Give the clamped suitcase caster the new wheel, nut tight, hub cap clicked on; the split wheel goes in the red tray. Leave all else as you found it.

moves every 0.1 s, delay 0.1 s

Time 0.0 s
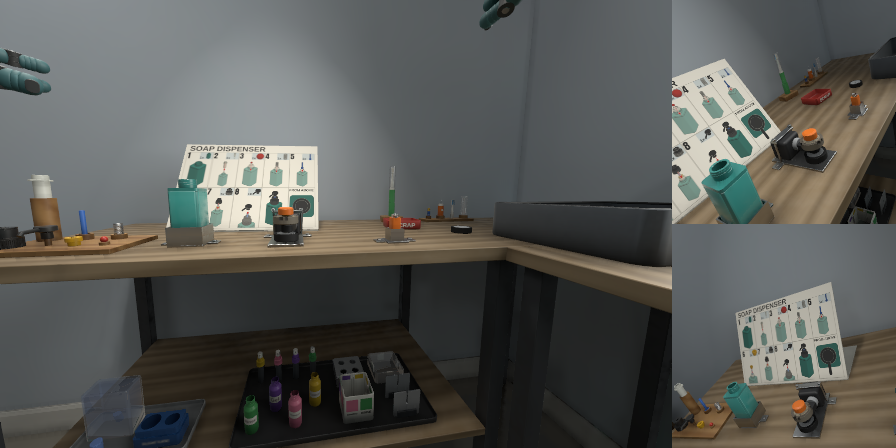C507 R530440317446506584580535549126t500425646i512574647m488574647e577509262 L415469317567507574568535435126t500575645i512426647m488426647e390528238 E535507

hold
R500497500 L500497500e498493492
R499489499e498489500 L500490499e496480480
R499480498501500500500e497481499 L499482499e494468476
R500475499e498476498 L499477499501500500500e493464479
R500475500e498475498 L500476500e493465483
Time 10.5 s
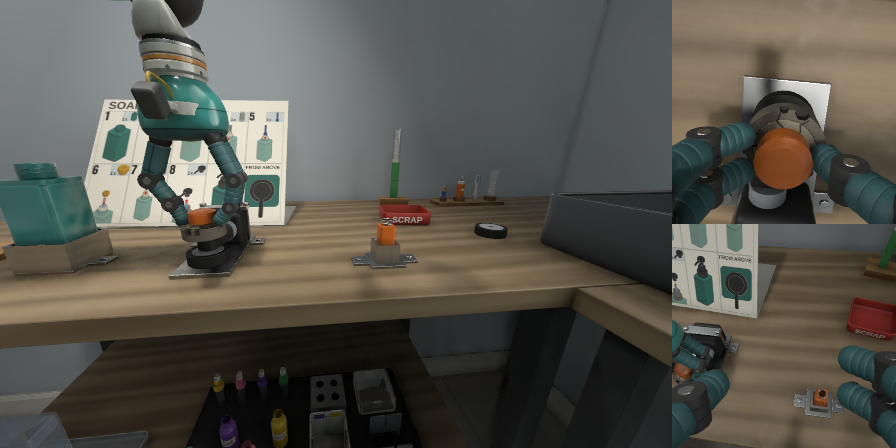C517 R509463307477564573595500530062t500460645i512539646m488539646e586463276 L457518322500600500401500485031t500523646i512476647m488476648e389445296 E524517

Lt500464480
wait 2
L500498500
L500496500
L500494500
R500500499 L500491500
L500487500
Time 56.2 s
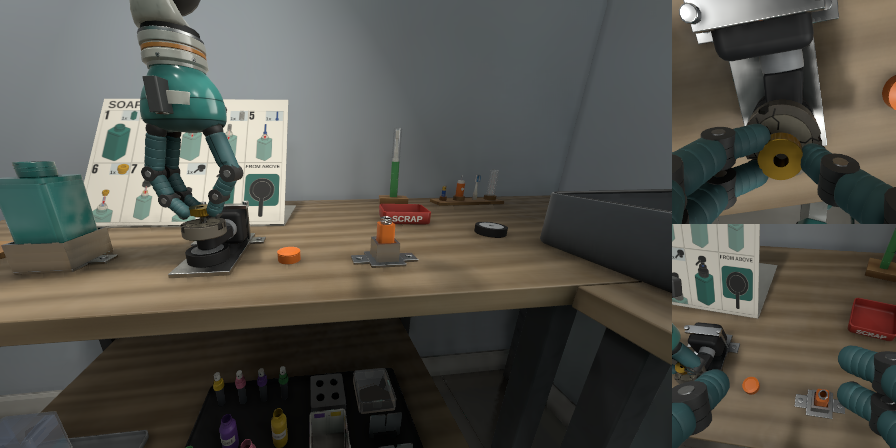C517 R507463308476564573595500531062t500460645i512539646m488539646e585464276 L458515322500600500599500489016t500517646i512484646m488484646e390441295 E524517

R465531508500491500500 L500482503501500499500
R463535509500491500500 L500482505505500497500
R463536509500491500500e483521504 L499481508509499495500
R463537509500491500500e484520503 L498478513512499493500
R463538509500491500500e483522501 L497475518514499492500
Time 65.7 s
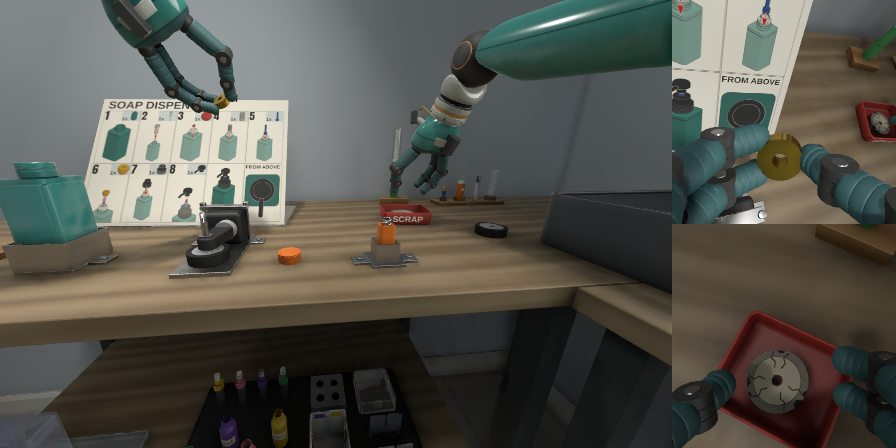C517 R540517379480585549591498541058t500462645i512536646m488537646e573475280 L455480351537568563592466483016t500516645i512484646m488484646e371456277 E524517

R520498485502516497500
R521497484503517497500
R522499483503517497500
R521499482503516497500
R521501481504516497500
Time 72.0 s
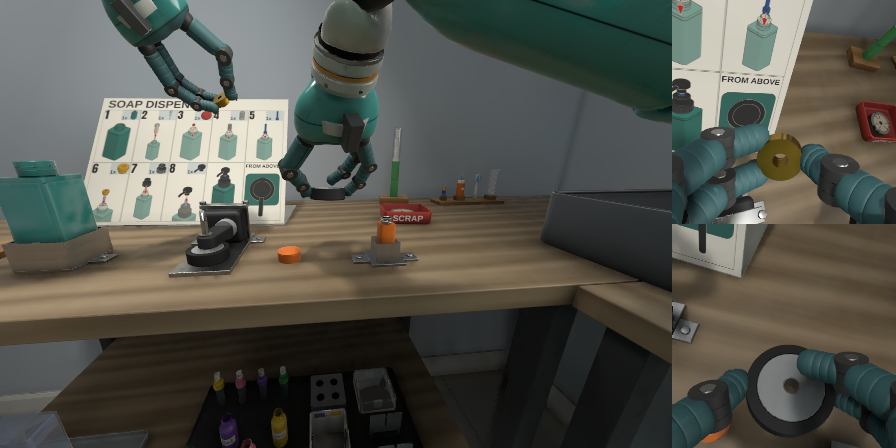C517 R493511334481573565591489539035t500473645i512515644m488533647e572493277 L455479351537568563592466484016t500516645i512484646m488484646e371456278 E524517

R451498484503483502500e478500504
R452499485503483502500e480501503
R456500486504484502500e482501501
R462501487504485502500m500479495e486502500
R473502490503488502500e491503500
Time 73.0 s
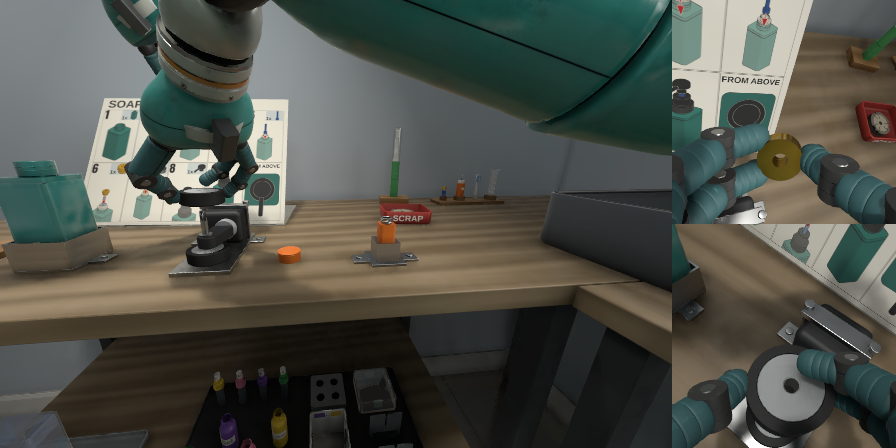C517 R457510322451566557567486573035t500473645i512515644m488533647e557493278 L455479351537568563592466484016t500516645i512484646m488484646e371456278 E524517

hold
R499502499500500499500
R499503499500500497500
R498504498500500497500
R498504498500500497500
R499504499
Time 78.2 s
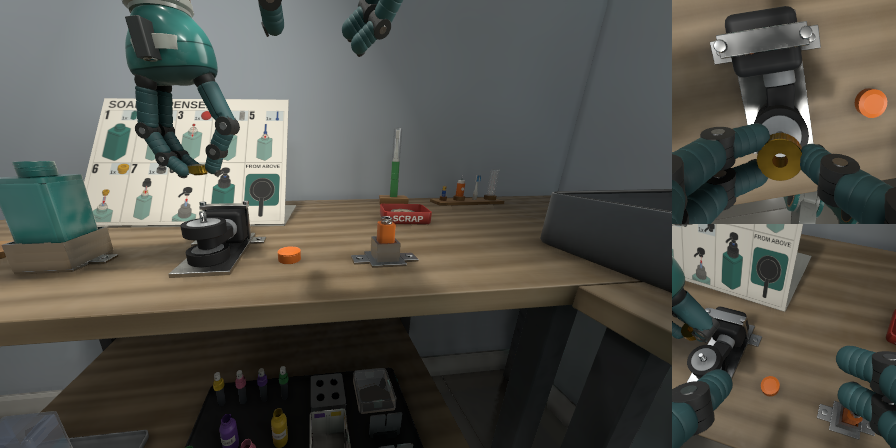C517 R498471310471565570591496541060t500461645i512538646m488539646e576475279 L458504324504600505599497490016t500516645i512484646m488484646e386442292 E524517

R525477493500509503500e524468491 L501519496
R517485495499506502500e514479493 L500518499
R508492497499503501500 L499511500500500500500
L500504500
hold
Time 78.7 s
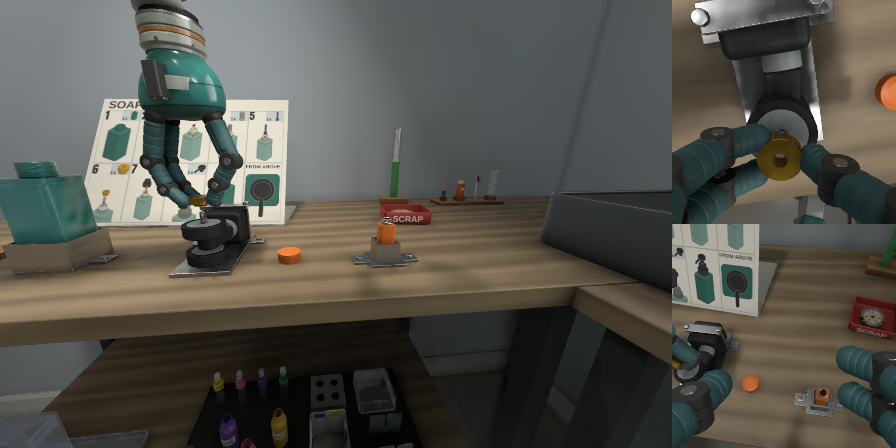C517 R509463308477565573595500530060t500461645i512538646m488539646e587461275 L458513322501600500599499490016t500516645i512484646m488484646e390441295 E524517

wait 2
L500501500
L499502501
L499504501
L500505501
L500505500
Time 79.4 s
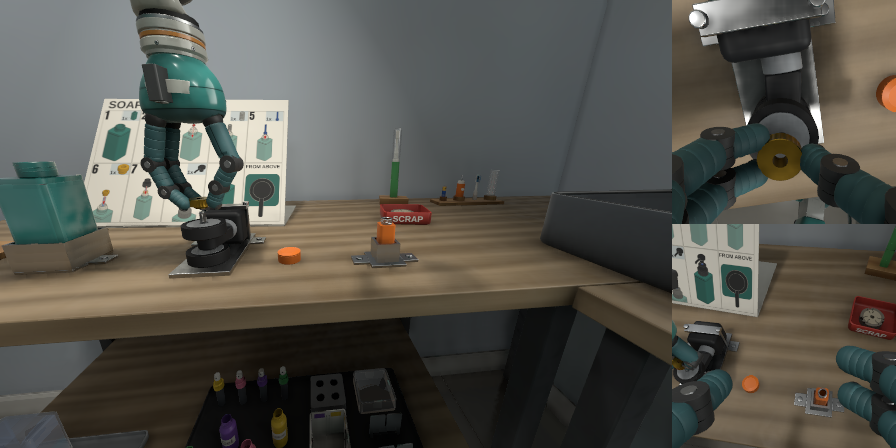C517 R509463308477565573595500530060t500461645i512538646m488539646e587461276 L458514322501600500599499490016t500516645i512484646m488484646e390441295 E524517

L500505500
L500505500
L500500500
hold
hold
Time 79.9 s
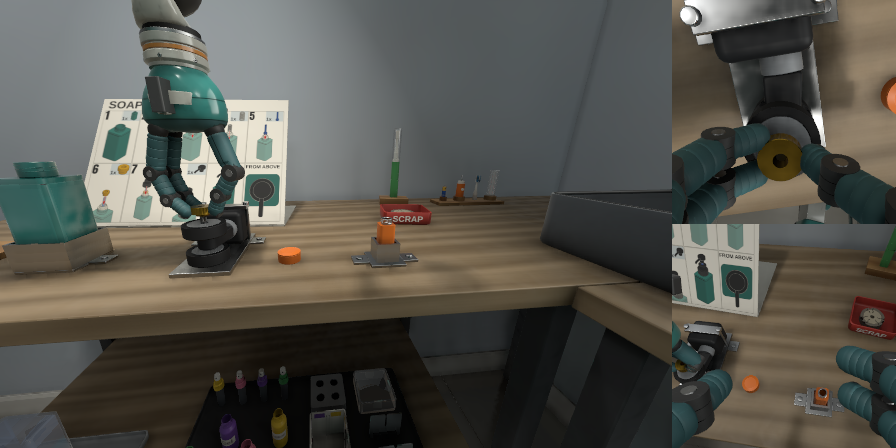C517 R509463308477565573595500530060t500461645i512538646m488539646e587461276 L458516322501600500599499490016t500517645i512484646m488484646e390441296 E524517

hold
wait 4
L500501500
L500502500
L500502500
L500502501
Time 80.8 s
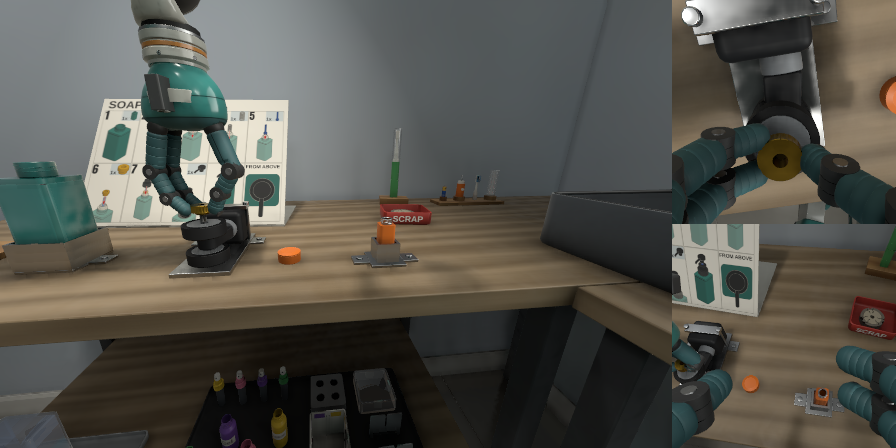C517 R509463308477565573595500530060t500461645i512538646m488539646e587461276 L458515322501600500599499490016t500517645i512484646m488484646e390441296 E524517

L500502501
L500502500
L500502500
L500502501
hold
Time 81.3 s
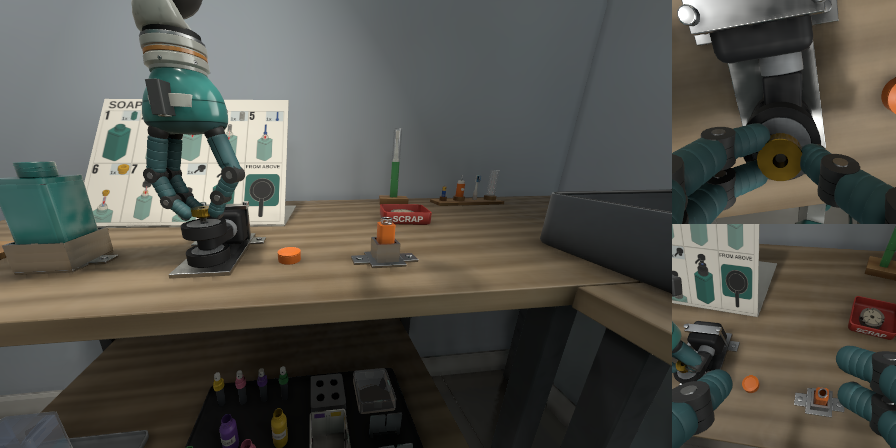C517 R509463308477565573595500530060t500461645i512538646m488539646e587461276 L458516322501600500599499490016t500517645i512484646m488484646e390441296 E524517

hold
hold
L500499501500512500500
L500499501500525500500
L500500501500539501500
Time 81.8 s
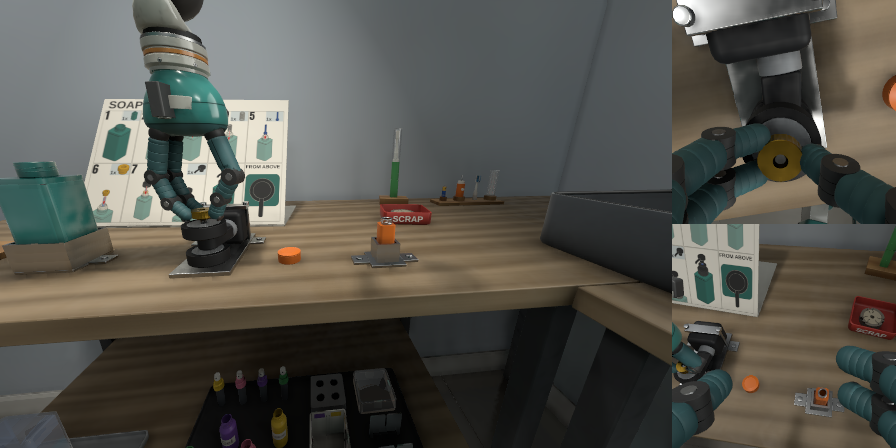C517 R509463308477565573595500530060t500461645i512538646m488539646e587461276 L458517322501600500599499483016t500517645i512484646m488484646e391441296 E524517

L500500500501549501500
L499500501501553501500
L499500501500554501500
L499499501500555501500
L499499501500555501500
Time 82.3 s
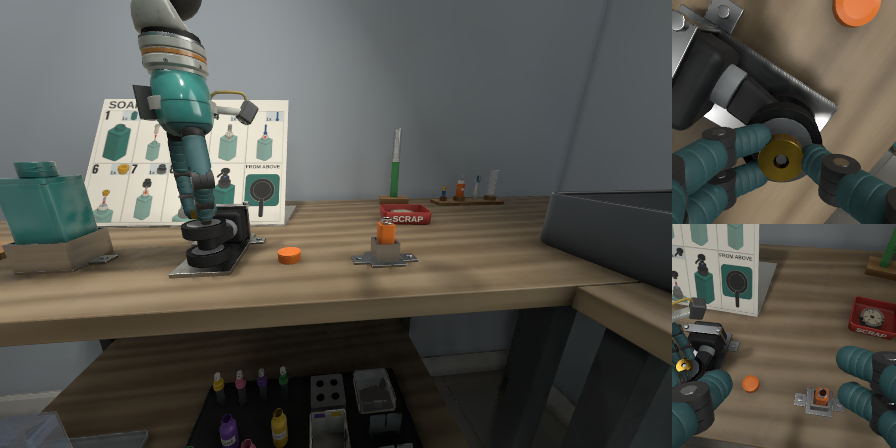C517 R509463308477565573595500530060t500461645i512538646m488539646e587461276 L458517322501600500551500414016t500517645i512484646m488484646e390441296 E524517

L499500501500554501500
L500500502500554501500e499503501
L500500502500554501500
L499500502500555501500t500482492i500510497m500515494
L500499502501555501500
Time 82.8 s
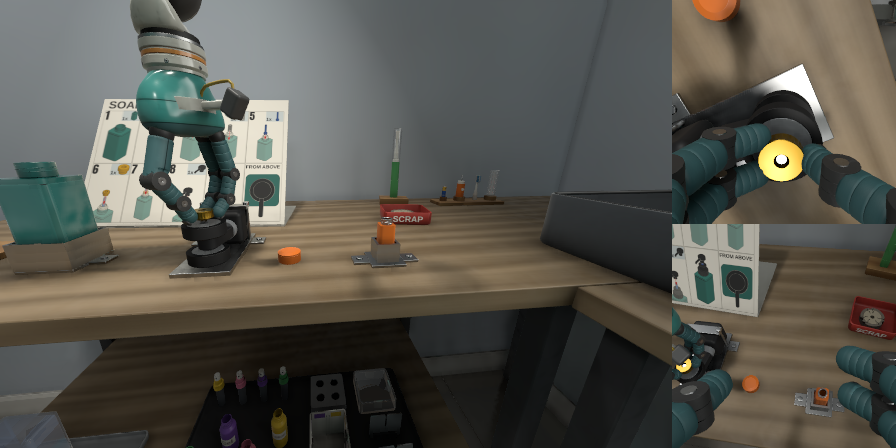C517 R509463308477565573595500530060t500461645i512538646m488539646e587461276 L457517322500600500455500411016t500517645i512484646m488485646e390442296 E524517

L500500502501554500500
L500500502500554500500
L500500502500555501500
L501500502501555501500
L501500502501554501500
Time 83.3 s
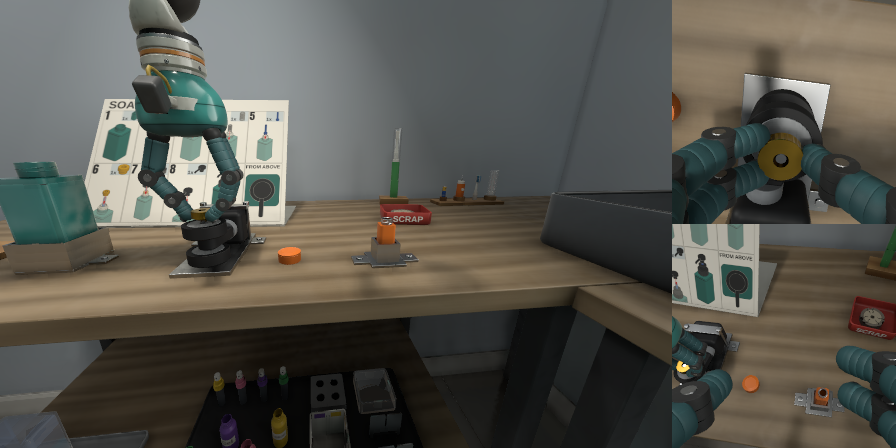C517 R509463308477565573595500530060t500461645i512538646m488539646e587461276 L457517322501600500402501481016t500517645i512484647m488485646e390442296 E524517

L501500502500554501500
L501500502500554501500e500504502
L501500502501555501500
L501500501501555501500
L502500501500554501500
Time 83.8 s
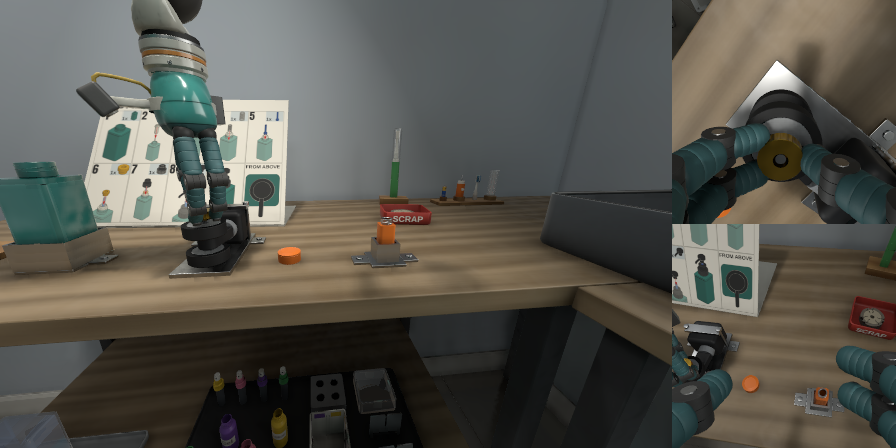C517 R509463308477565573595500530060t500461645i512538646m488539646e587461276 L457517323501600500440500580016t500517645i512484647m488484646e390443296 E524517

L502500501500554501500i500512496
L501500501500554500500
L501500501500554500500
L501500501501554501500
L501500500501550501500t500487495i500509497m500512496
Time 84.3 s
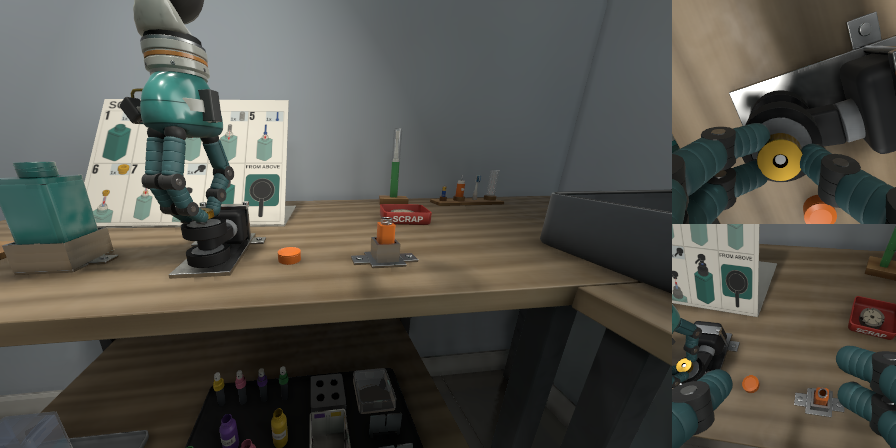C517 R509463308477565573595500530060t500461645i512538646m488539646e587461276 L458517323501600500536500593016t500517645i512484647m488484646e390442296 E524517

L501500500500530500500t500496499i500503499m500504499
L500500501500508500500t500501500i500499500m500499500
L500500501500497500500t500502500i500498500m500498500
L500500500500492500500t500503500i500497500m500498500
L500500500500475499500t500504500i500497500m500497500
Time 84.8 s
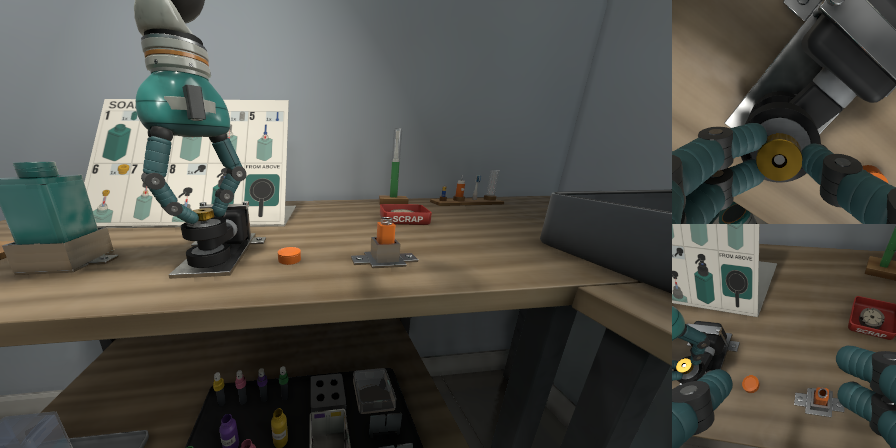C517 R509463308477565573595500530060t500461645i512538646m488539646e587461276 L458517323500600500572500569020t500518645i512482647m488482647e391442296 E524517

L499500500500456499500t500503500i500497500
L499500500500447499500m500498499
L500500500500446499500m500500499e499502500
L500500500500445499500t500501500
L499500500500445499500m500500501
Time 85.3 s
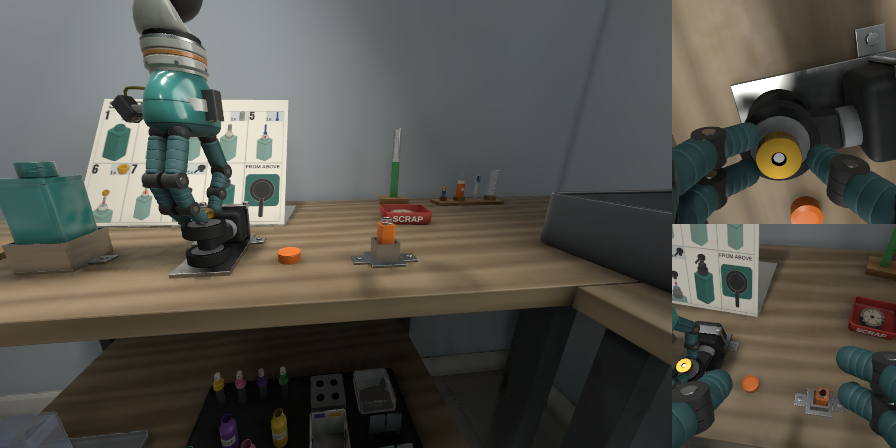C517 R509463308477565573595500530060t500461645i512538646m488539646e587461276 L458517323501600500505499600026t500522645i512478647m488479646e390442296 E524517

L499500500500446499500m500499501
L499500500499446499500
L499500499499445499500
L500500499500445499500
L500500499500446499500
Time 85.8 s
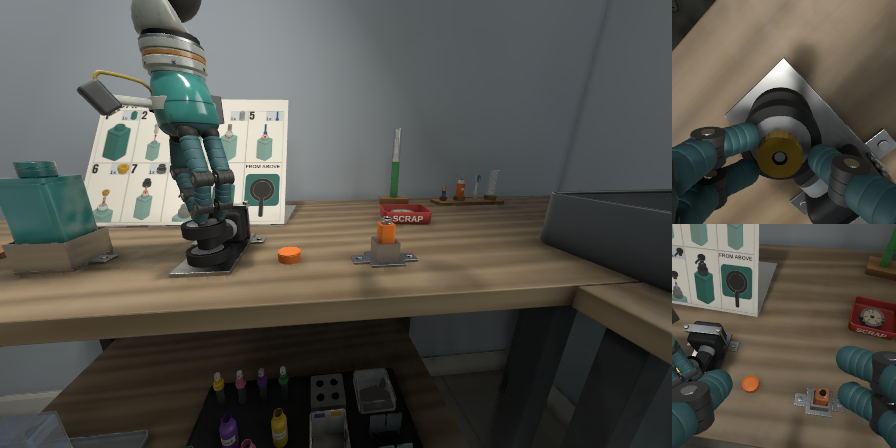C517 R509462308477565573595500530060t500461645i512538646m488539646e587461276 L457517323501600500417501556028t500523645i512478647m488478647e390442296 E524517

L500500500500446499500e500502501
L500500500500445499500
L500501499499445499500
L501500499499446499500
L501499500500446499500
